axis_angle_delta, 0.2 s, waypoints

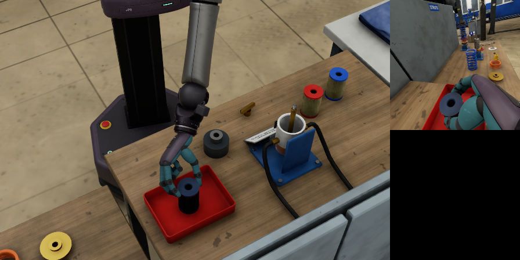R 735 22 89, 72 21 -66, 29 -96 2, 47, tips 14 15 124, 23 77 126, 7 76 125, -10 43 56, -22 42 50. Camera 1494 -103 1238, -63 12 -77, 22 98 -2

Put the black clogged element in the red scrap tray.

position: 0.0 0.0 -0.4; rotation: -0.38 -0.92 0.08 1.0; gripper: 3.2; thumb: 0.1 2.1 -0.4; index: 0.0 -1.0 -0.2; middle: -0.1 -1.0 -0.3; ring: -0.1 -0.1 0.0; little: 0.1 0.0 0.1
